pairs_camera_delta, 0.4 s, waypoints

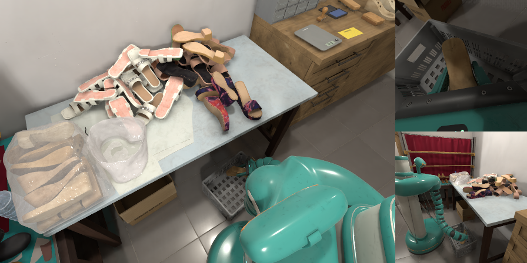R 291 286 1548, -76 37 54, 11 -74 66, 51. Camera 1617, -2 -57 -82

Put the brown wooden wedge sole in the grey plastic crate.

position x=-36 y=+67 z=+49 rotation rx=+4.6 ry=-2.1 rz=-7.2 grip=-10
